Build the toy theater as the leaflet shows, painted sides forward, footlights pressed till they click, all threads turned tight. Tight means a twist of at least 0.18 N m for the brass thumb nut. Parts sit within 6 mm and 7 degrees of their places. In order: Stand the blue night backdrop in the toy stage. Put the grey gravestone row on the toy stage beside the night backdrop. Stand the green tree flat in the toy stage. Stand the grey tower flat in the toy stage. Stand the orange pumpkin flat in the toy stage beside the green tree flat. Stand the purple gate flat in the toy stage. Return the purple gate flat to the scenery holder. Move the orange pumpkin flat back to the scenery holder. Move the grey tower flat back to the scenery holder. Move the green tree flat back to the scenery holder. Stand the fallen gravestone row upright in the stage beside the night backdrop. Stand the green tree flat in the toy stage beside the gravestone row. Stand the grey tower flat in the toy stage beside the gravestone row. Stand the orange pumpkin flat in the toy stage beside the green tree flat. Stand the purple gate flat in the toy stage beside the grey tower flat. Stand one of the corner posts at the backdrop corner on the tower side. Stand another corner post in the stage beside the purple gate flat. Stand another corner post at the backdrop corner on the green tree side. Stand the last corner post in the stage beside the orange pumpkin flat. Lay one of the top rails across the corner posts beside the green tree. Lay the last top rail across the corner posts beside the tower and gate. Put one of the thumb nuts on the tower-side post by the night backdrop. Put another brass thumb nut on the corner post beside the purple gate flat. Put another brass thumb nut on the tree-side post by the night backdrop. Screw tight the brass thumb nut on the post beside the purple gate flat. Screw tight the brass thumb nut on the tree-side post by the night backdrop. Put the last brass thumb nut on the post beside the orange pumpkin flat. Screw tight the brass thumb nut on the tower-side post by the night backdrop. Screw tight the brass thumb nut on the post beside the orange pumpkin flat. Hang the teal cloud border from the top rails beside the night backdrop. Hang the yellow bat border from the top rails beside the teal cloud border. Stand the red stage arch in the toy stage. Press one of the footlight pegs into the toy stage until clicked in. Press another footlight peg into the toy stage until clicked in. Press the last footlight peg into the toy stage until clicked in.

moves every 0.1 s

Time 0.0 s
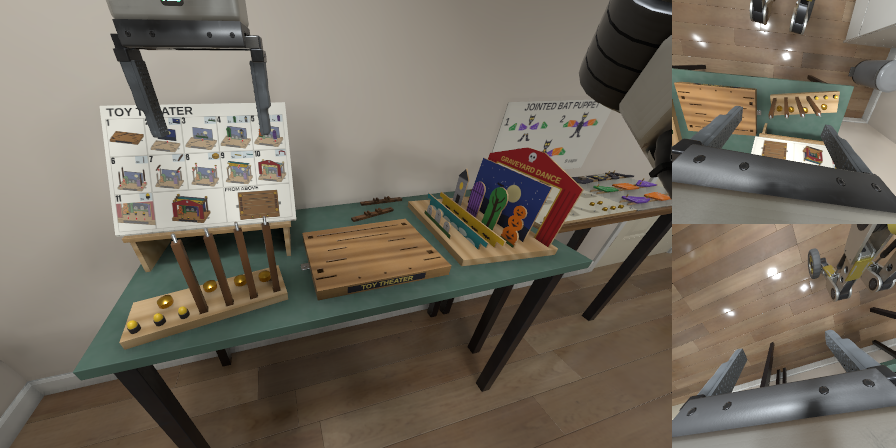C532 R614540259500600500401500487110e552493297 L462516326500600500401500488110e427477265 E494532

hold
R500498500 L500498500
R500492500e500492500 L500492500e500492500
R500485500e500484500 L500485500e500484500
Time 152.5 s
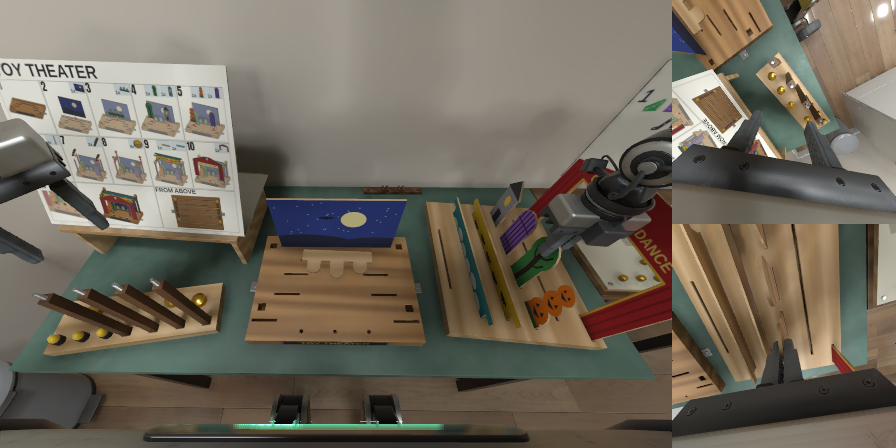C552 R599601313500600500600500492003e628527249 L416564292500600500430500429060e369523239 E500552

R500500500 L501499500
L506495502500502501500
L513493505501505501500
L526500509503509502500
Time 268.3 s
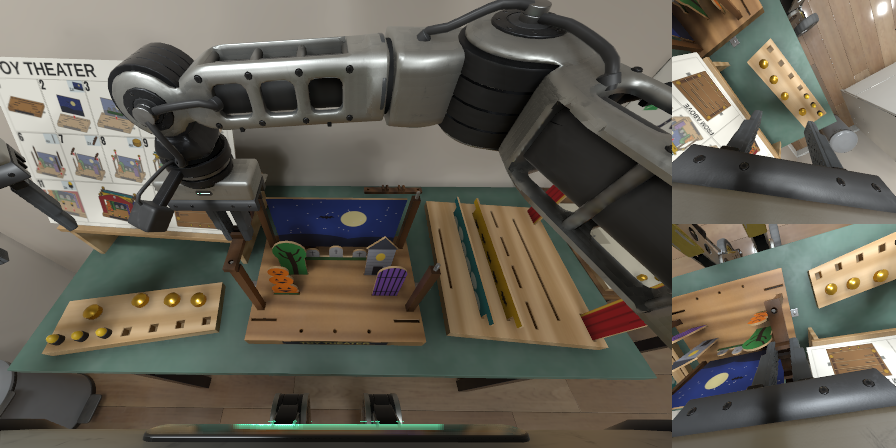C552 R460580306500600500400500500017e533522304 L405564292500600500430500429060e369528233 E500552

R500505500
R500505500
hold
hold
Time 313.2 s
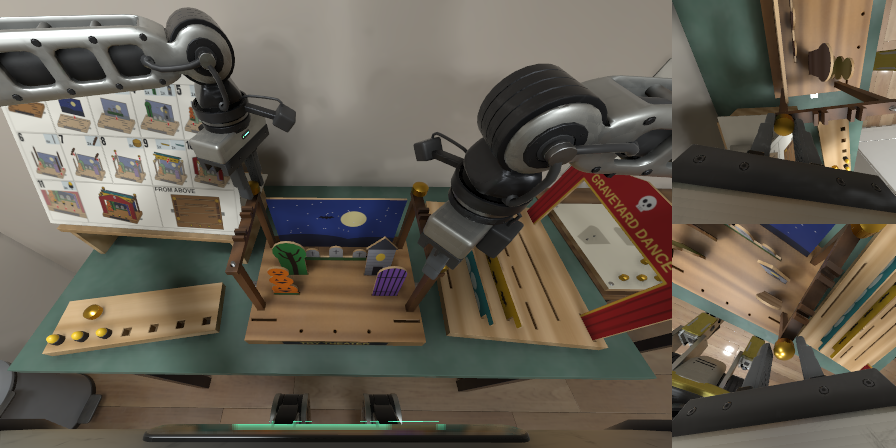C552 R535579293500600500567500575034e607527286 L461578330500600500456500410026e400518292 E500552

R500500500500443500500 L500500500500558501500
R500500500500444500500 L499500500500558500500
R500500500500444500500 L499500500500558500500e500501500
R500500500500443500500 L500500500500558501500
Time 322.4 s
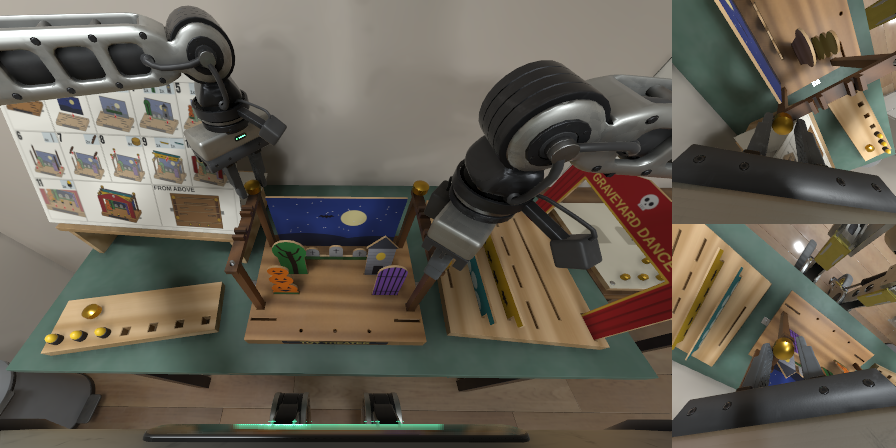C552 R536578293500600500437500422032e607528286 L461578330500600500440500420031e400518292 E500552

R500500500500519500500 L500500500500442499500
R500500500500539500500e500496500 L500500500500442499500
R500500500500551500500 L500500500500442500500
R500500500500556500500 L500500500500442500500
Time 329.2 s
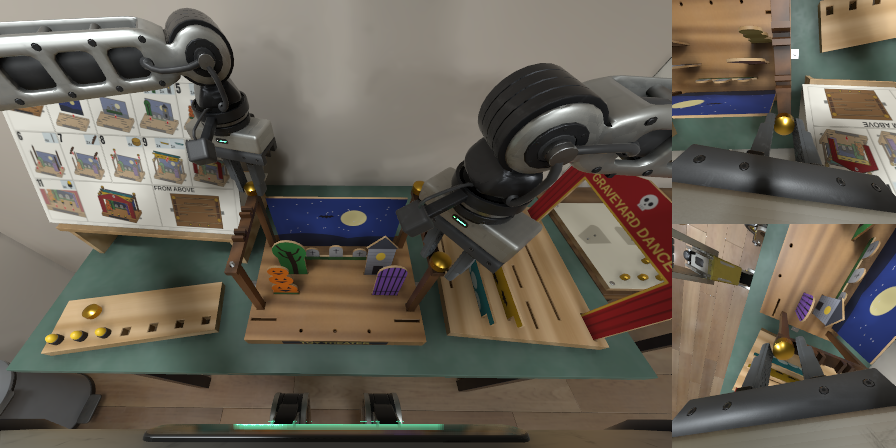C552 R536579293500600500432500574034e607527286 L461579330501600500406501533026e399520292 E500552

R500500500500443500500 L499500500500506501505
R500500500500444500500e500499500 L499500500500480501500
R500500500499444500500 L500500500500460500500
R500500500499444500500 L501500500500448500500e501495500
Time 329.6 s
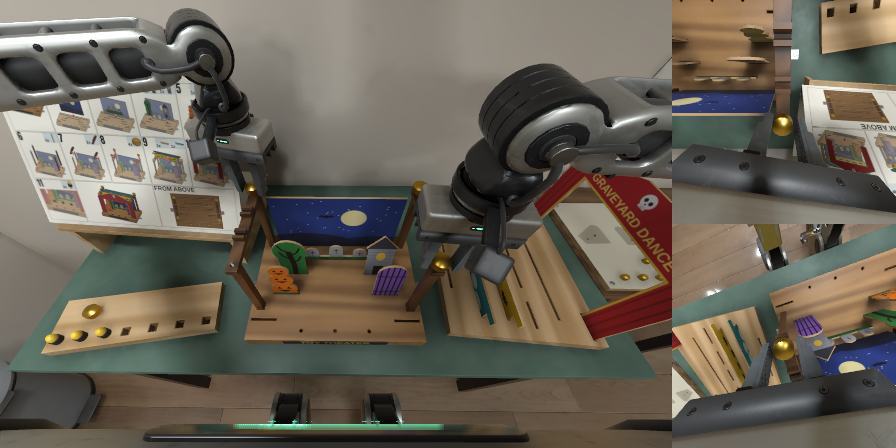C552 R536579293500600500400500499034e608528286 L461579330500600500401500514031e399520292 E500552

R500500500500443500500 L500500500500443500500
R500500500500445500500e500498501 L500500500500442500500
R500500500500454500500 L500500500500442499500
R500500500500468500483 L500500500500442499500
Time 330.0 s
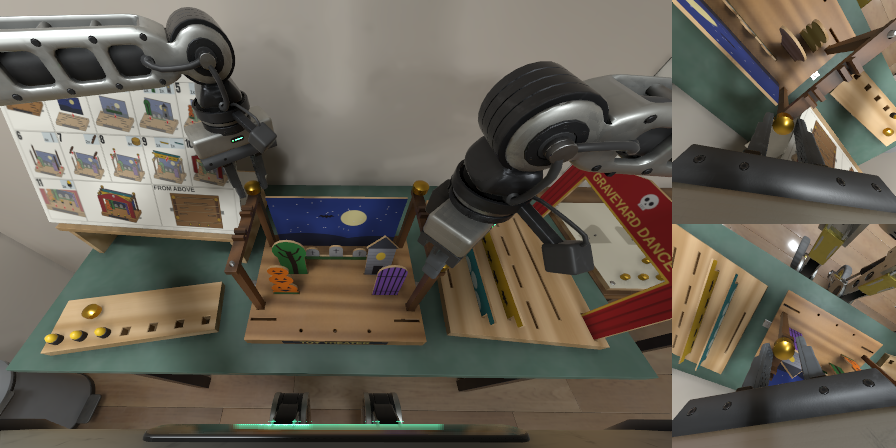C552 R536579293500600500429500429034e608528286 L461578330500600500424500435031e400519292 E500552

R500500500500494500500 L500500500500442500500e501495500
R500500500500519500500 L500500500500442500500
R500500500500539500500 L500500500500442500500
R500500500500551500500 L500500500500442500500
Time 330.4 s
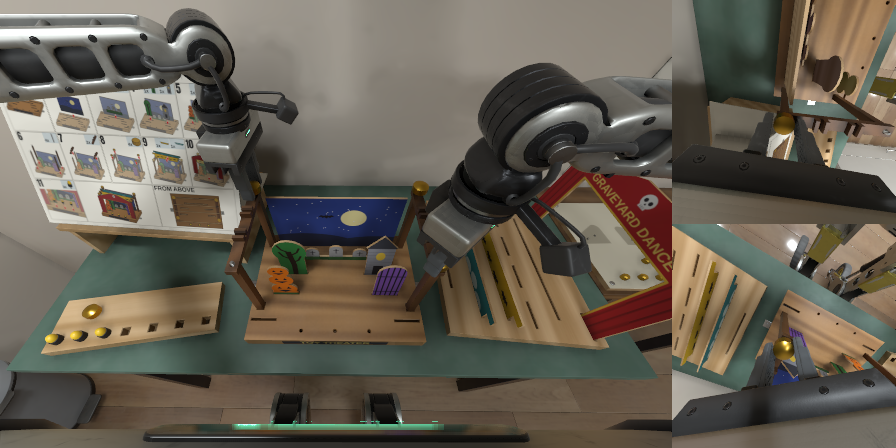C552 R536579293500600500418500443026e607528286 L461579330500600500500500400031e400518292 E500552

R500500500500556500500 L500499500500442500500
R500500500500557500500e500497500 L500499500500442500500e500494499
R500500500500557500500 L500500500500442500500
R500500500500556500500 L500500500500444500500
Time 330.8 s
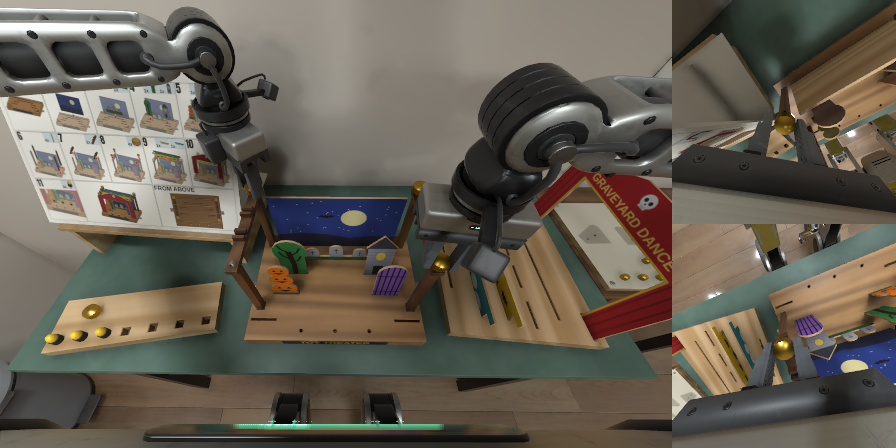C552 R536579293500600500403500523026e608527286 L461578330500600500576500435031e400516292 E500552

R500500500500556500500 L500500500500452500500
R500500500500557500500 L500500500500466500487
R500500500500557500500e500498501 L500500500500494500500
R500500500500557500500 L500500500500520500500
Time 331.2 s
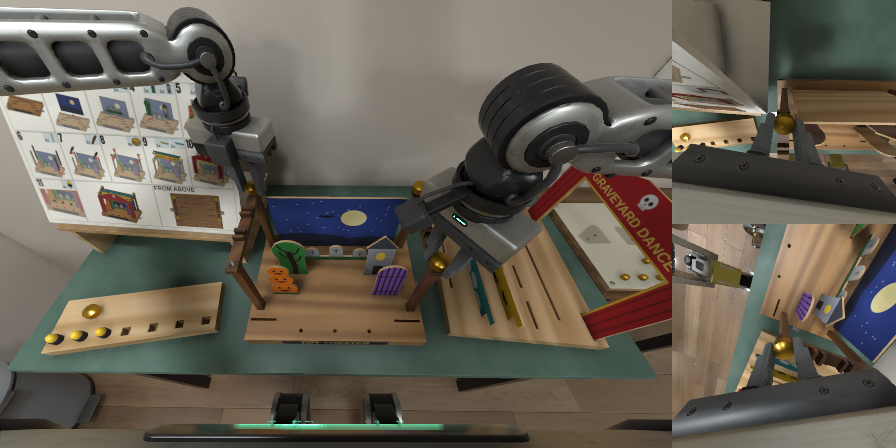C552 R536579293500600500452500588026e608528286 L461579330500600500597500475026e400516292 E500552

R500500500500556500500 L500500500500540500500
R500500500500556500500e500497500 L500500500500553500500e500501500
R500500500500557500500 L500500500500558500500
R500500500500557500500 L500500500500558500500
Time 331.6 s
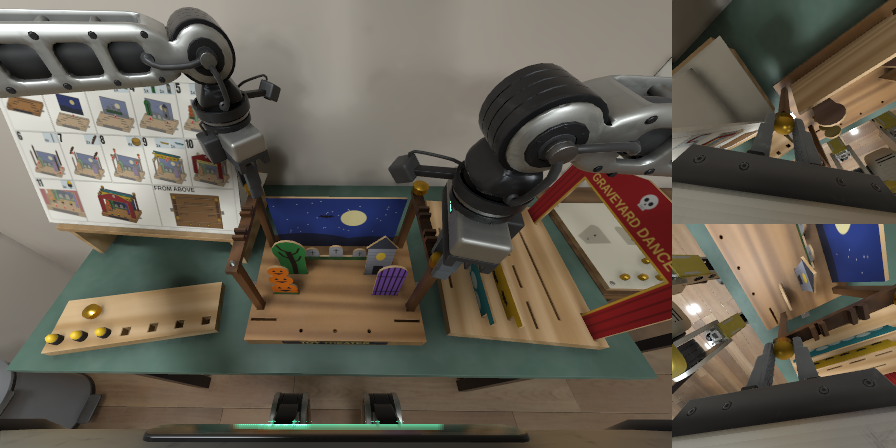C552 R536579293500600500533500594026e608527286 L461578330500600500557500418026e400516292 E500552

R500500500500557500500 L500500500500558500500
R500500500500556500500 L500500500500558500500
R499500500500556499500e499496501 L500500500500558500500e500500500
R499500500500557499500 L500500500499558500500
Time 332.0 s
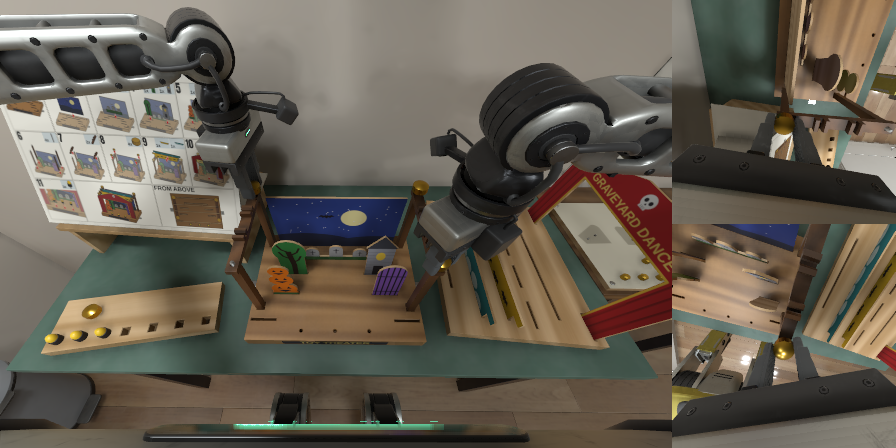C552 R536579293500600500592500538026e608526286 L461578330500600501475501403026e400518292 E500552

R500500500501557500500 L500500500499558500500
R500500500501557500500 L500500499500558500500
R500500500500557500500 L500501499500558500500
R500500501500556500500e500497500 L500501500500558501500e501501501
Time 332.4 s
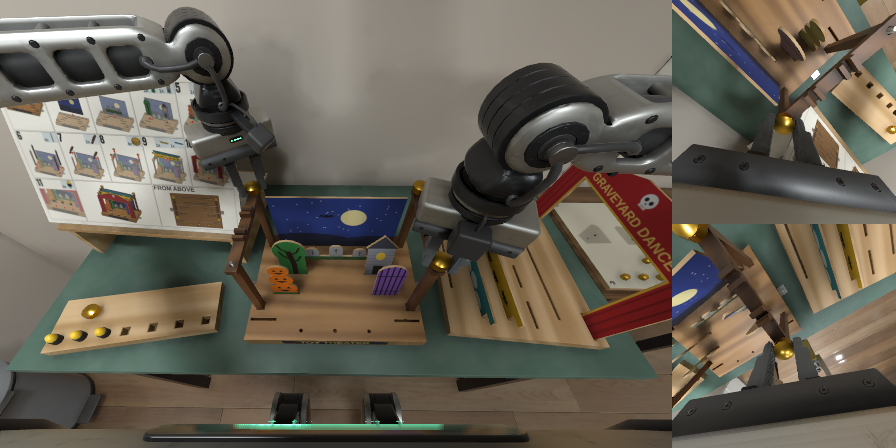C552 R536579293500600500590500456026e608526286 L461578330501600501410501455026e399519292 E500552

R500500501500556500500 L500501500499558501500
R500500500500555500500 L499501500500557501500
R500500500500546500500 L499501500500548501500
R500500500500535500500 L499501500500535501500
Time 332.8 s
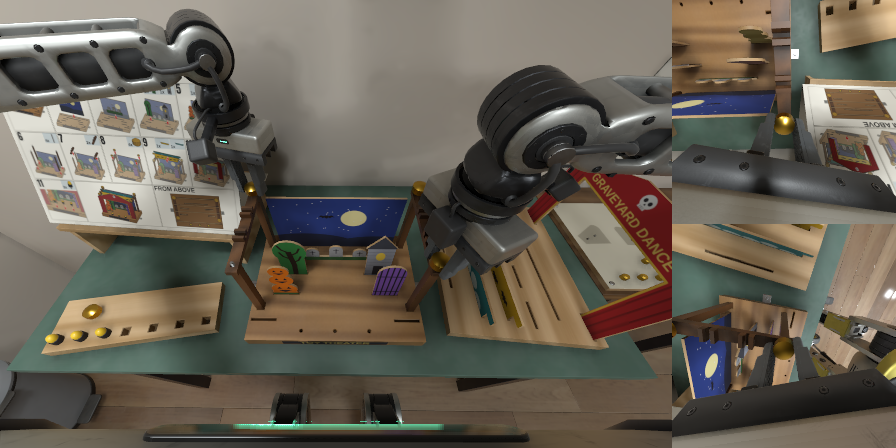C552 R536579293500600500534500406026e608526286 L461579330501600500406500533026e399521292 E500552

R500500500500520500500 L499501500500519501500
L499501500500507501500
hold
hold
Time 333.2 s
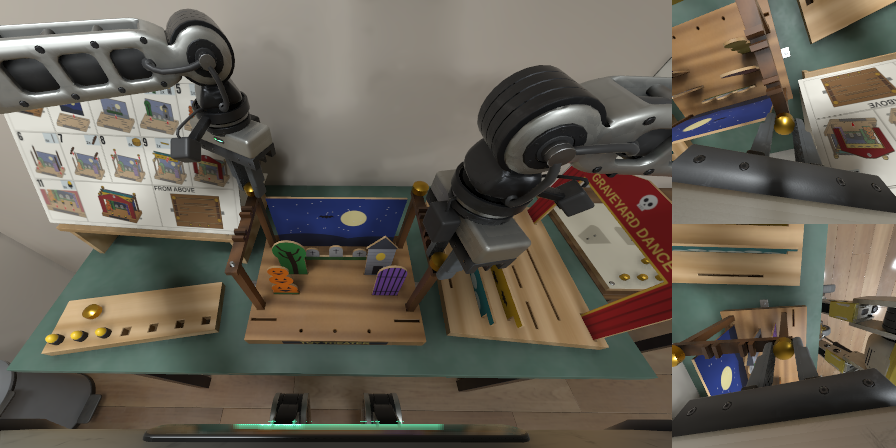C552 R536579293500600500517500401026e608526286 L461579330500600500413500549026e399521292 E500552

L499501500500487500510e501496500
L500501500500472500505
L500499500500457500500
L500499500500448501500
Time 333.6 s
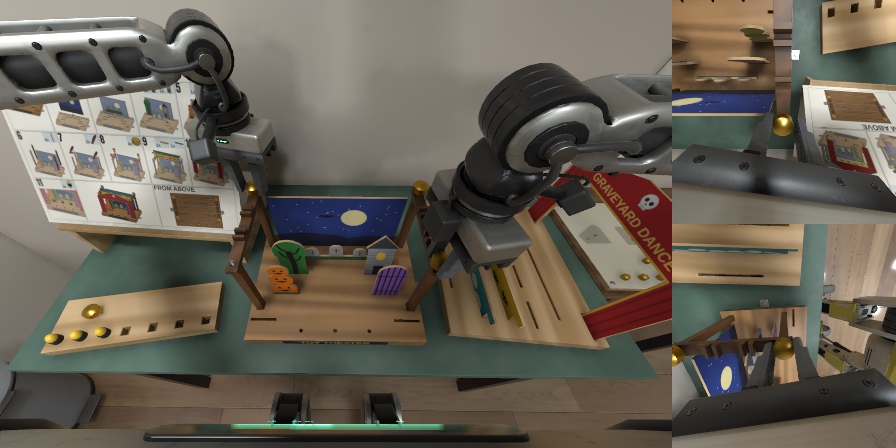C552 R536579293500600500517500401026e608526286 L461579330500600500401500514031e399520292 E500552

L500500500500443500500
L500500500500442500500e501495500
L500500500500442500500
L501499500500442500500
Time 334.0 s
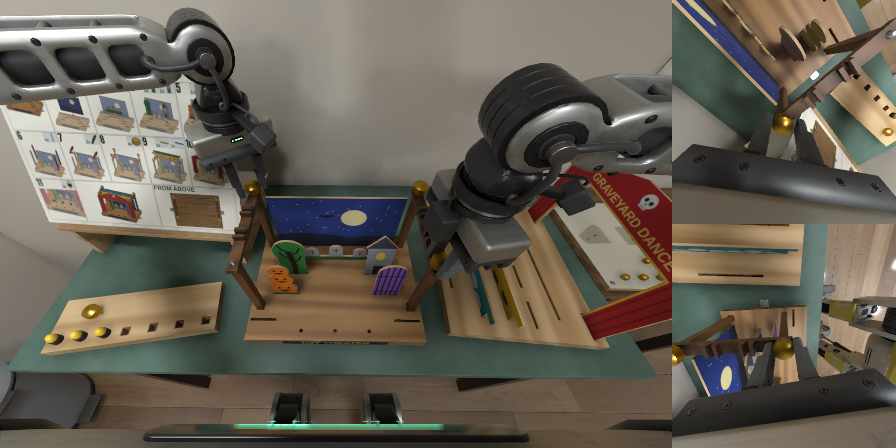C552 R536579293500600500517500402026e608526286 L461578330500600500424500435031e400518292 E500552

L500500500500442500500
L500500500500442500500
L500500500500442500500e499497499
L500500500500442500500
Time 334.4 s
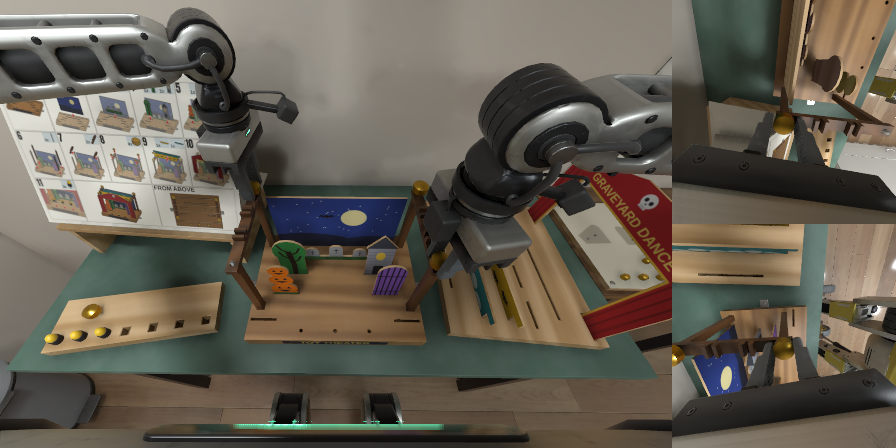C552 R536579293500600500517500402026e608526286 L461579330500600500500500400031e400518292 E500552

L500500500501442500500
L500500500501442500500e500495499
Re499496500 L500500500500442500500
L500500500500444500500
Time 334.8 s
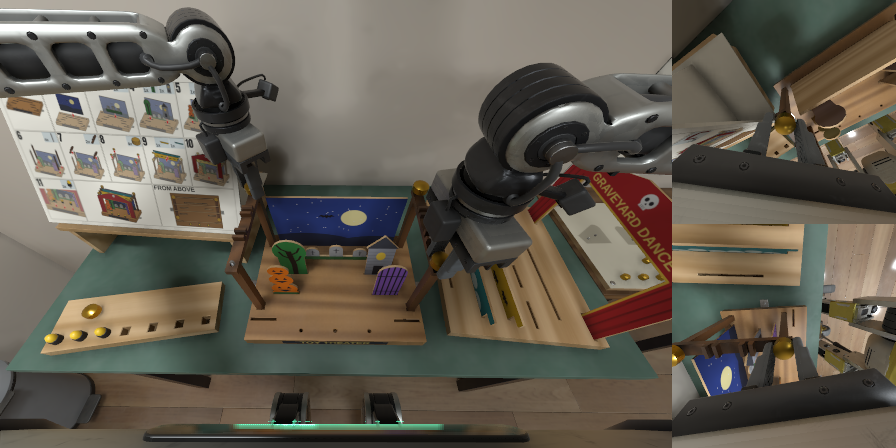C552 R536579293500600500517500402026e608525286 L461579330500600500576500435031e400516292 E500552

L500500500500452500500
L500500500500466500486
L500500501500494500500
R500500500500498500510 L500500500500520500500
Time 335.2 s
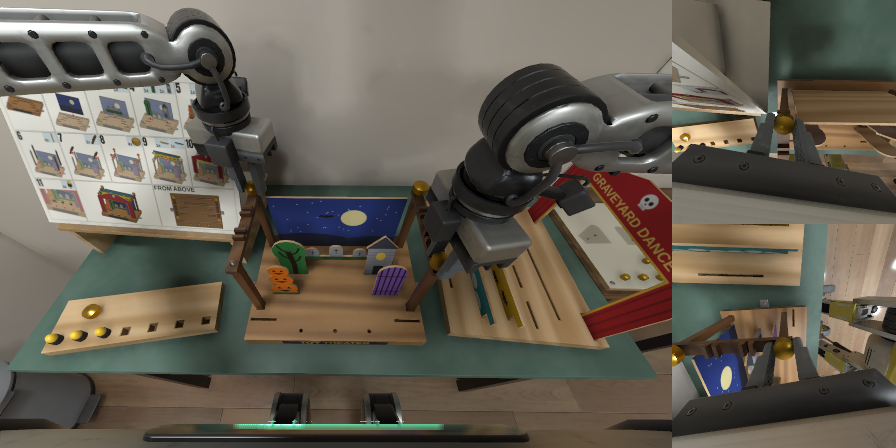C552 R536579293500600500517500402026e608525286 L461579330500600500597500475026e400516292 E500552

R500500500500487500508 L500500500500540500500
R500500500500473500500 L500500500500553500500e500500500
R500500500500458500500 L500500500500558500500
R500500500500447500500 L500500500500558500500
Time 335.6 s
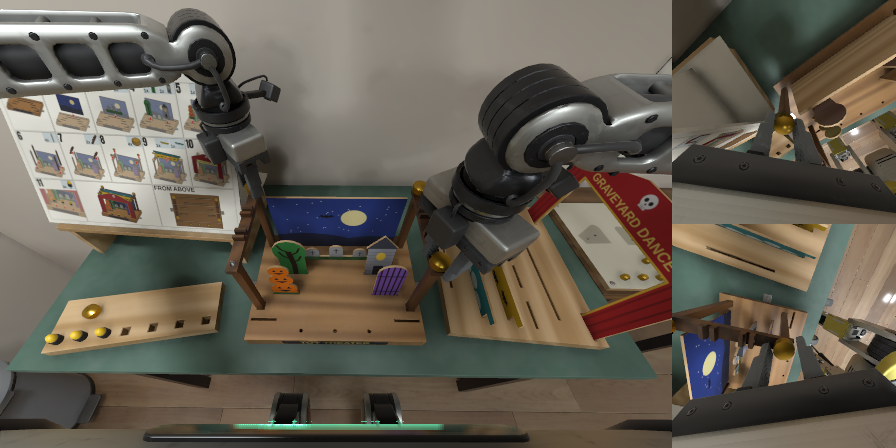C552 R536579293500600500552500415034e608525286 L461579330500600500557500418026e400516292 E500552

R500500500500442500500 L500500500500558500500
R500500500500441500500e500499500 L500500500500558500500
R500500500500440500500 L500500500500558500500
R500500500500440500500 L500500500499558500500e500500500
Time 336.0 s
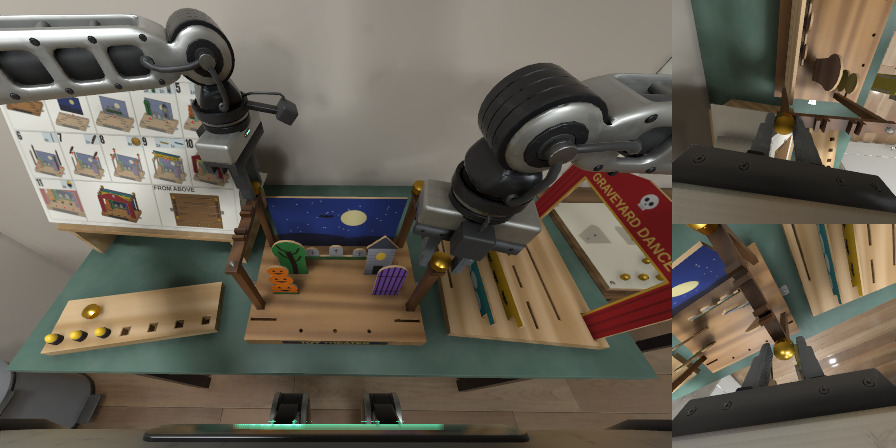C552 R536579293500600500599500485034e607526286 L461579330500600501475501403026e399518292 E500552

R500500500500441500500 L500500500499558501500
R500500500500441500500 L500500499500558501500
R500500500500441500500e500501500 L500500499500558501500
R500500500500441500500 L499500499499558501500
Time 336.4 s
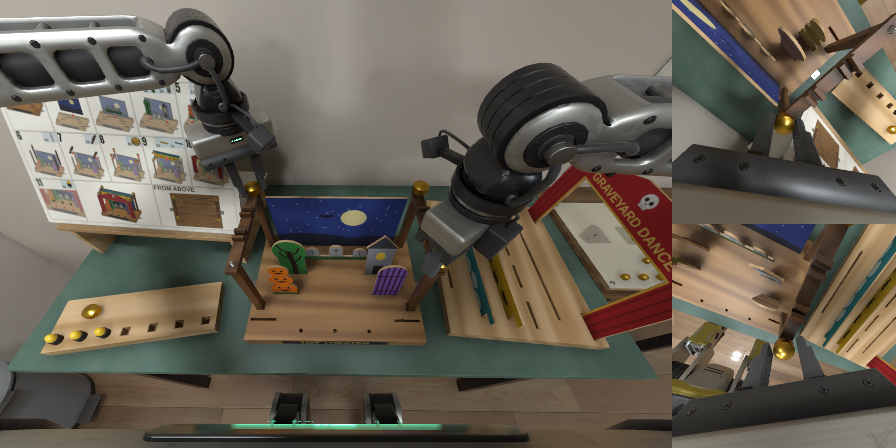C552 R536579293500600500575500567034e607527286 L461579330500600501411501455026e399519292 E500552

R500500500500441500500 L499500500499558501500
R500500500499441500500e501498498 L499500500500557501500
R500500500499441500500 L500500500500548501500
R500500500500441500500 L500500500500533501510e500498500
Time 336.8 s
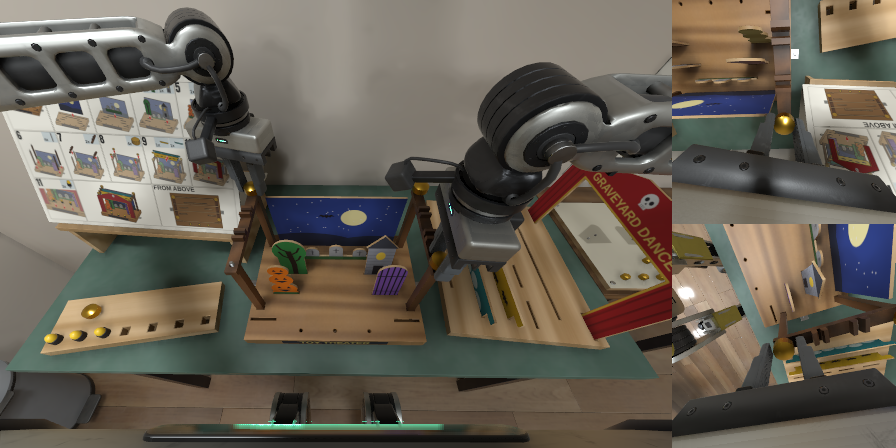C552 R536579293500600500497500600034e607526286 L461578330501600500406501533026e399520292 E500552

R500500500500441501500 L500500500500507501505
R500500500500441500500 L499500500500482501500
R500500500500441500500 L500500500500462500500
R500500500500441500500 L500500500500450500500
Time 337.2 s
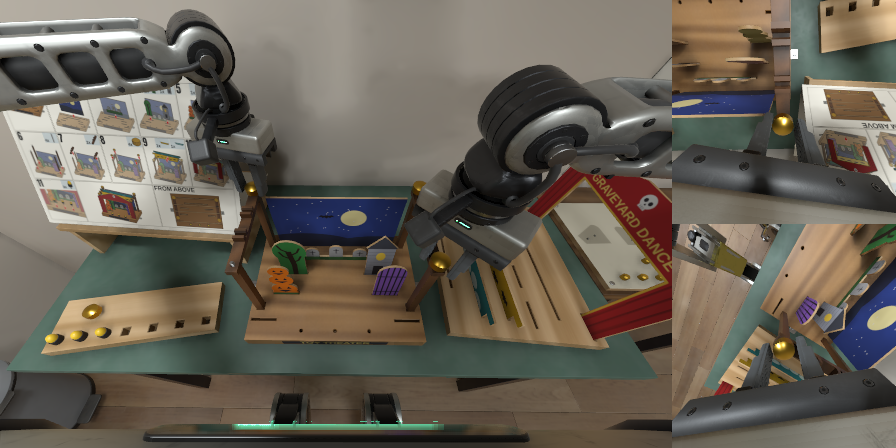C552 R536579293500600500421500561034e608528286 L461579330500600500401500516031e399520292 E500552

R500500500500441500500e500499500 L500500500500446500500
R500500500500443500500 L500500500500445500500
R500500500499452500500 L500500500500445500500e501495500
R500500500500466500483 L500500500500445500500
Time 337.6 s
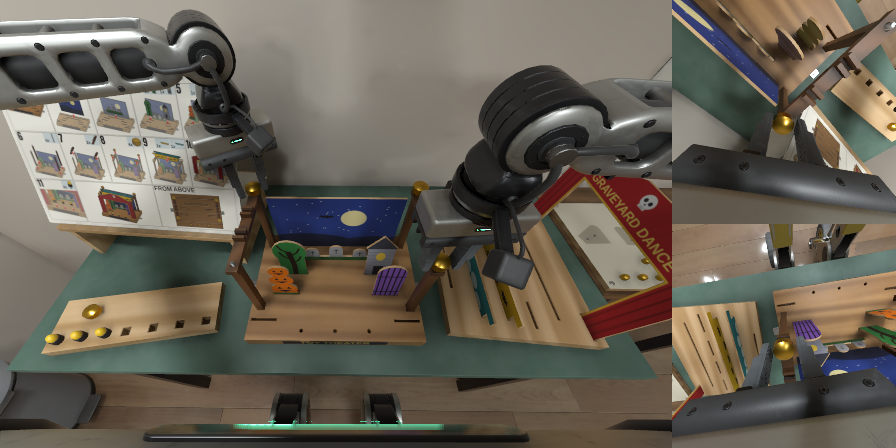C552 R536579293500600500401500485034e608528286 L461579330500600500420500440031e400519292 E500552

R500500500500493500500 L500500500500445499500
R500500500500520500500 L500500500500445499500
R500500500500541500500 L500500500500445500500e501496500
R500500500500553500500 L501500500500445500500
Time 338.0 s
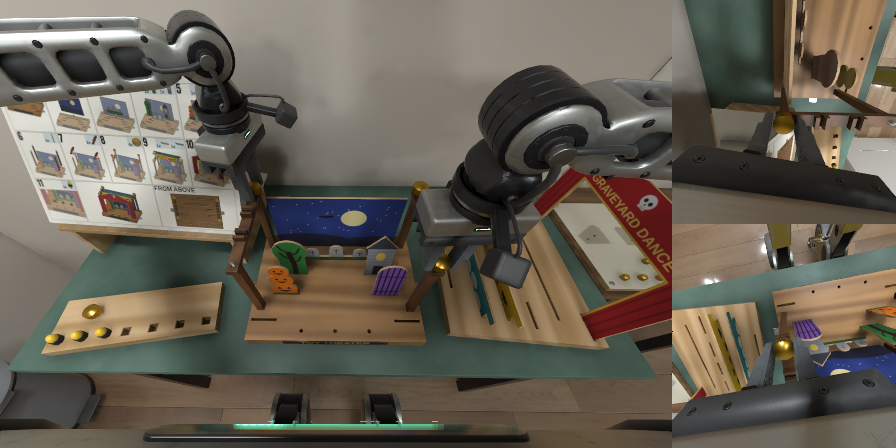C552 R536579293500600500400500504026e608528286 L461579330500600500489500401031e400518292 E500552

R500500500500558500500e499497501 L500500500500445500500
R500500500500559500500 L500500500500447500500
R500500500500559500500 L500500500500455500500
R500500500500559500500 L500500500500469500486
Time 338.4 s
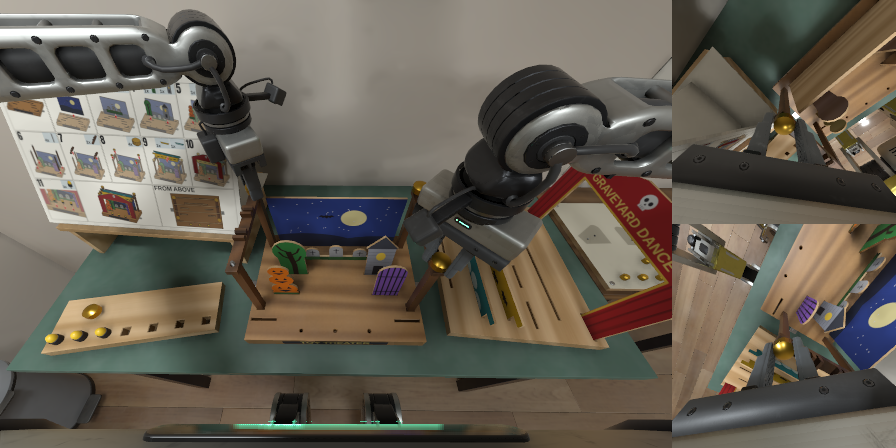C552 R536579293500600500439500579026e608528286 L461579330500600500560500420031e400517292 E500552

R500500500500559500500e500498501 L500500500500494500500
R499500500500559500500 L500500500500519500500
R500500500500559500500 L500500500500538500500e499499499
R500500500501559500500e499498500 L500500500500549500500
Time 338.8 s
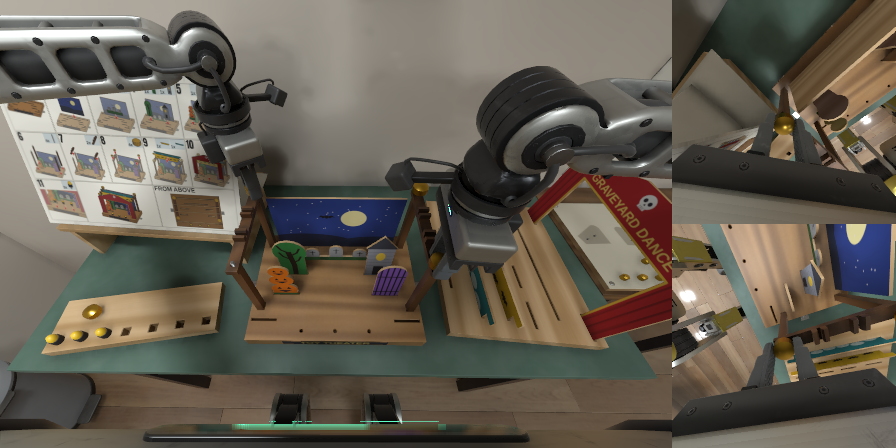C552 R536579293500600500521500598026e607527286 L461579330500600500545500411026e400517292 E500552

R500500500501559500500 L500500500500554500500
R500500501500559500500 L500500500500555500500
R500500501500559500500e501497499 L500500500500555500500
R500500500501559500500 L500500500500554500500
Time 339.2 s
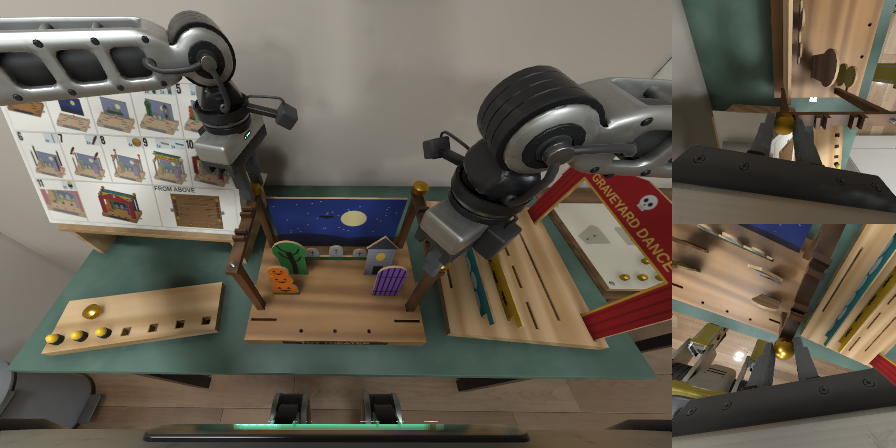C552 R536579293500600500588500547026e608527286 L461579330500600500467500406026e400518292 E500552

R500500500501559500500 L500500500500554500500
R500500501500559500500 L500500500500555500500
R500500501500559500500 L500500499500555500500e500501500
R500500501500558500500 L499500499500554500500
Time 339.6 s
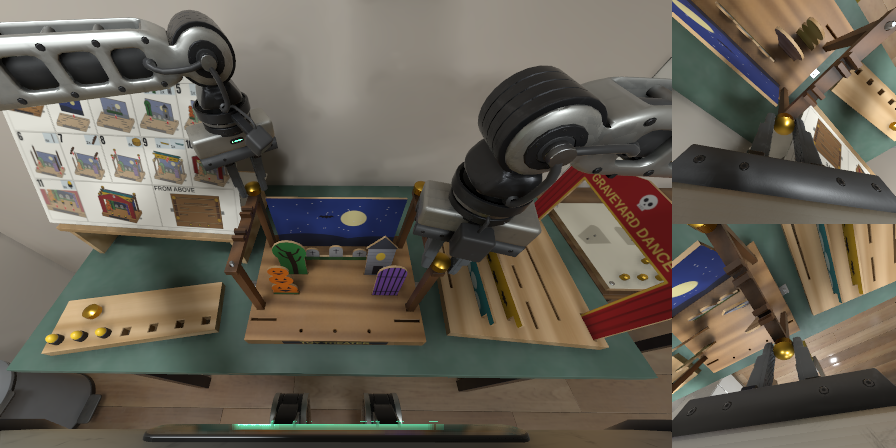C552 R536579293500600500593500463026e608526286 L461579330500600500409500458026e400520292 E500552

R500500501500554499500e499495501 L499500499500550501500
R499500500500548500500 L499500499500545501500
R500500500500541500500 L499500500500539500500
R500500500500535500500 L499500500500533500500
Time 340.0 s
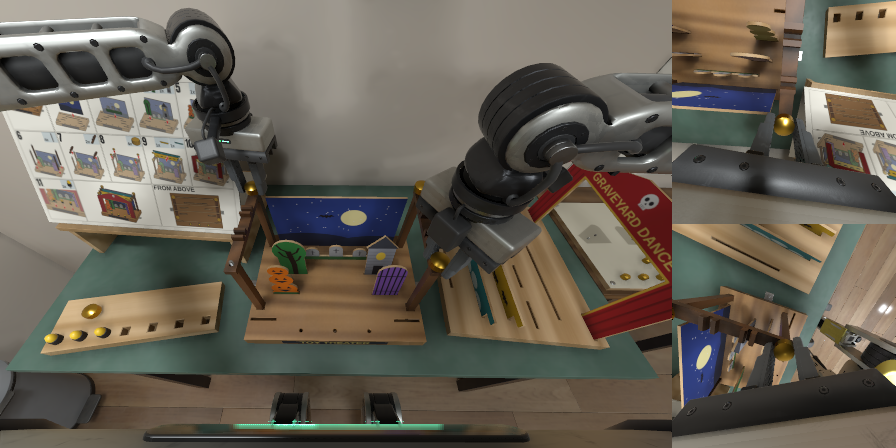C552 R536579293500600500547500412026e608525286 L461579330500600500402500522026e399520292 E500552

R500500500500528500500 L499500500500526500500e499497499
R499500500500521500500 L499500500500519501500
R500500500500512500500 L500500500500511501500
R500500501500505500500
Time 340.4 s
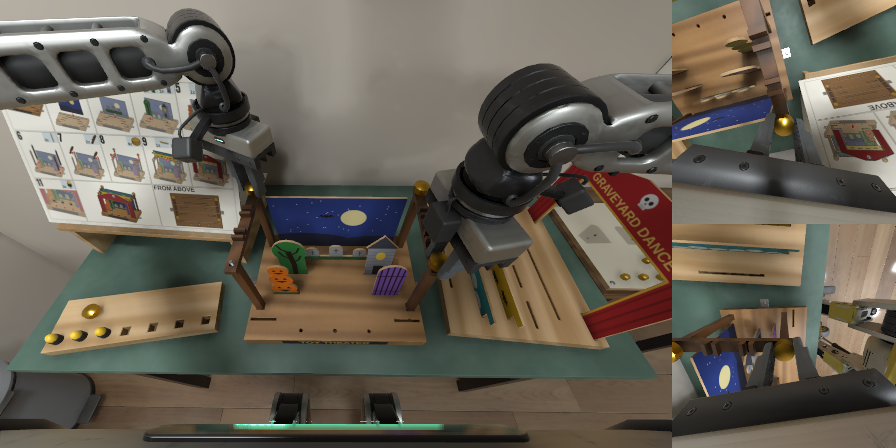C552 R536579293500600500519500402026e608525286 L461579330500600500412500548026e399520292 E500552

hold
hold
R499500500500500500510 L499500500500501500510
R499500500500500500508 L499500500500501500505
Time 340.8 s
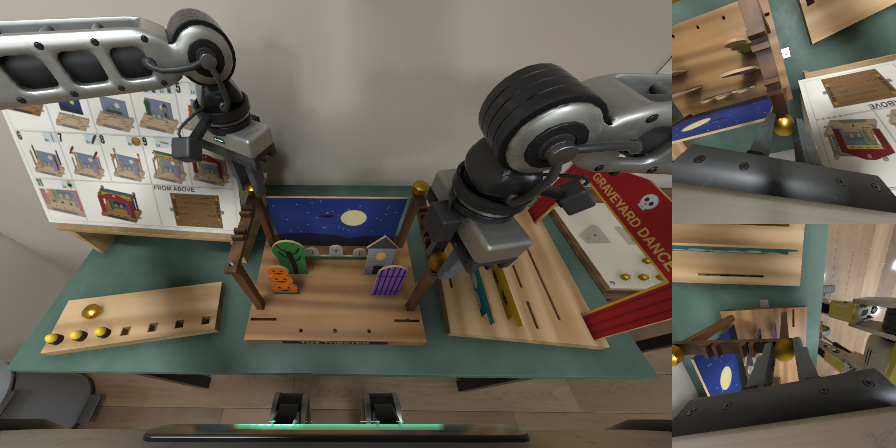C552 R536579293500600500518500402026e608525286 L461579330500600500413500548034e399520292 E500552

hold
hold
hold
hold
